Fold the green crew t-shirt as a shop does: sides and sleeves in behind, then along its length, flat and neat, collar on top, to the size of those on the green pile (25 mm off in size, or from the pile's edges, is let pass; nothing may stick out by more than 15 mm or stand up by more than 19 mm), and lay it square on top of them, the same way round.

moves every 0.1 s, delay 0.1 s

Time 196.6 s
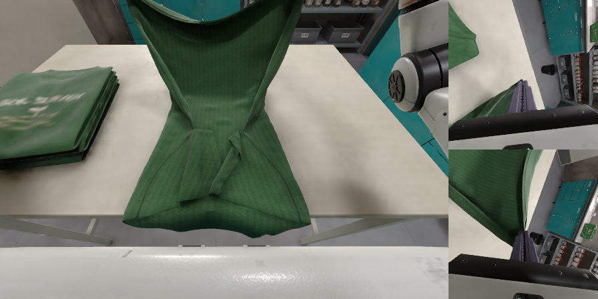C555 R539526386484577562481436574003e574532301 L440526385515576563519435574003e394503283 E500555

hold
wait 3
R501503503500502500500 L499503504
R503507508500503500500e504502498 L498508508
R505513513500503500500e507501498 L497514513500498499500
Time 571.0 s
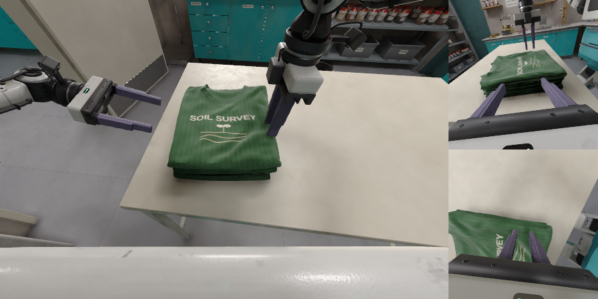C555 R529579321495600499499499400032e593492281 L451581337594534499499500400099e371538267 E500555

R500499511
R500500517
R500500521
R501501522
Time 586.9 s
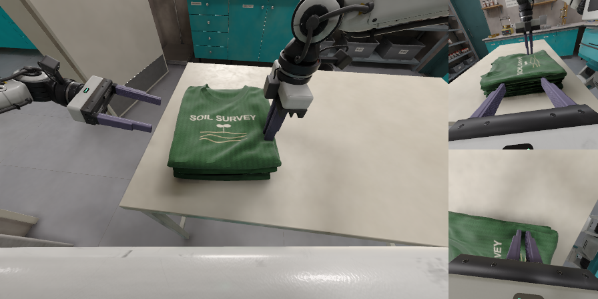C555 R530587322495600500499500400012e594496283 L451580337594534499499500400099e371538267 E500555

R500486500500500502500
R500486500499500503500
R501488500500500503504
R502492500500500504500
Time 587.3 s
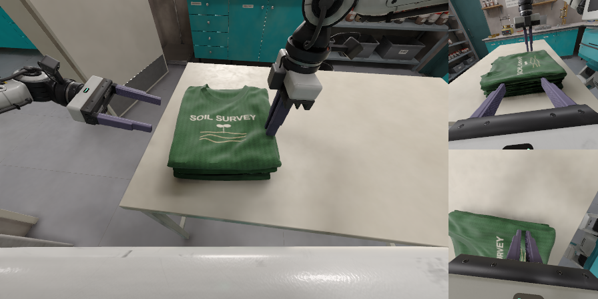C555 R530581322491600500499500400012e597495281 L451580337594534499499500400099e371538267 E500555

R502494501500500505511
R504495503500500508500
R506496505500499511511
R508497506500500514500
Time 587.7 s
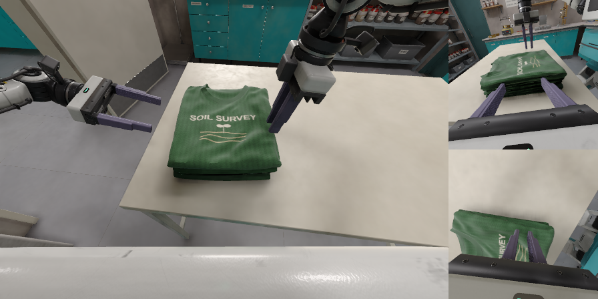C555 R531578323481598501499500400033e605499277 L451580337594534499499500400099e371538267 E500555

R510497507499500516511
R510497508500500517500
R510498508500500518510
R510499508500500517500
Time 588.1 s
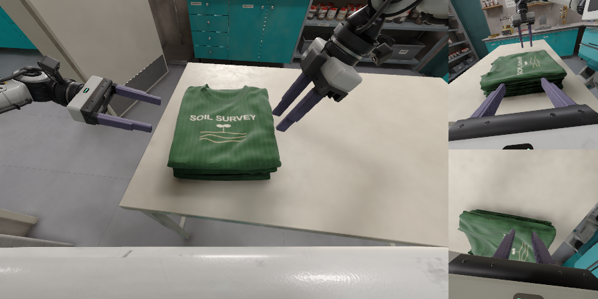C555 R535577326457590500499500400054e617510270 L451580337594534499499500400099e371538267 E500555

R510500508500500517509
R508500507500500516500
R508501507500500516510
R507502507500500516500
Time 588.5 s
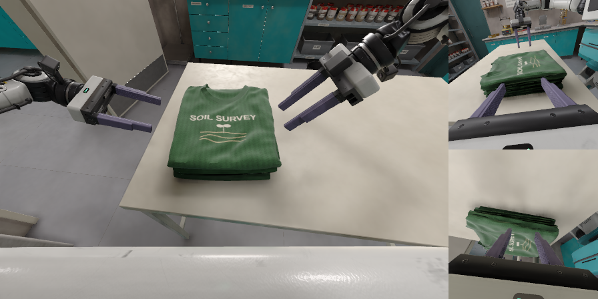C555 R539576329436577501499500400073e624520265 L451580337594534499499500400099e371538267 E500555

R507504507500500515509
R507505507500500515500
R507505507500500516509
R507506506500500516500
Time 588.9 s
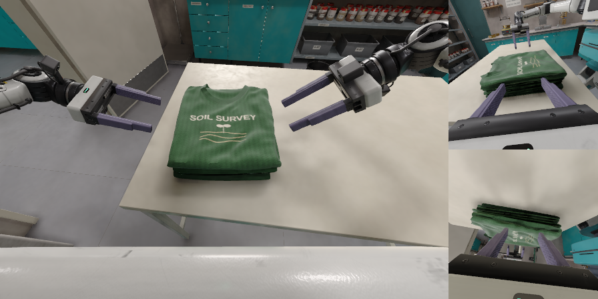C555 R543578332419559500500500400092e626529263 L451580337594534499499500400099e371538267 E500555

R506507506500501515506
R505506506500501513500
R504505505500500510500
R503504504500500507500
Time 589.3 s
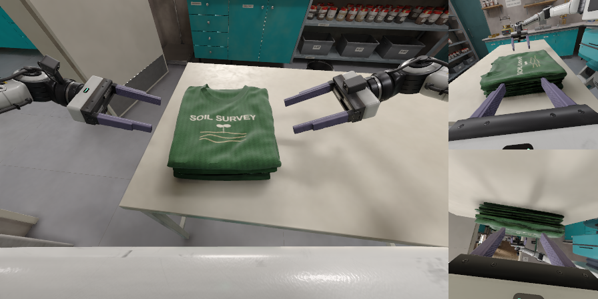C555 R545581335408540501499500400098e626536264 L451580337594534499499500400099e371538267 E500555

R502503502500500505500
R500501501500500503500
R500500501500500501503
hold
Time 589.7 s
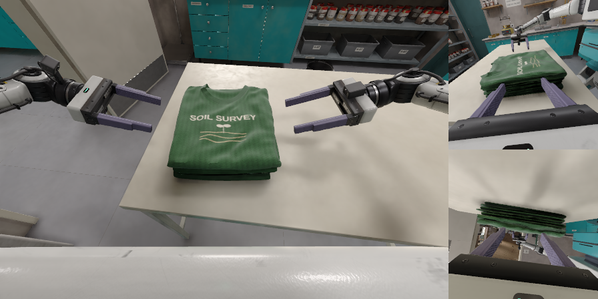C555 R546582336406534501499500400098e625537265 L451580337594534499499500400099e371538267 E500555

hold
hold
hold
hold
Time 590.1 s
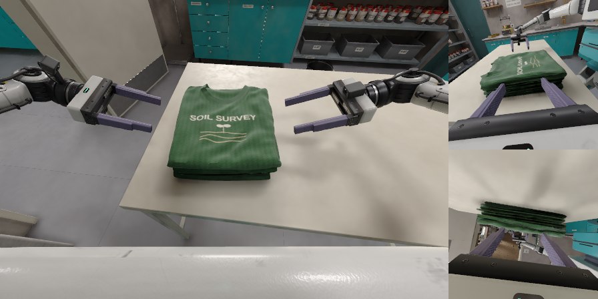C555 R546582336406534501499500400101e625537265 L451580337594534499499500400099e371538267 E500555

L501499499500500502500
L502498499500500505493
L504497498500500508500
L505497497500500511485
